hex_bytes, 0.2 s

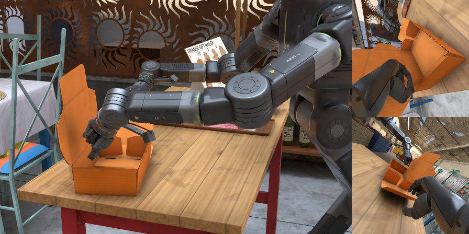R -138 482 1596, -16 86 -48, -28 -51 -82, 45, tips 15 16 124, 21 77 125, 4 76 126, -12 78 122, -28 79 109. L -222 476 1189, -55 84 3, -6 0 -100, 0, tips 16 -41 106, 20 -50 107, 6 -45 63, -10 -43 56, -22 -42 51. Base. Camera 574, 0 29 96, 100 0 0

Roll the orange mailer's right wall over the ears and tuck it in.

85A7897BC84B73596887680080080080080080080080080080080080080080080080887D812800800800FFF800800800800800800800800800800800800800800800800800800
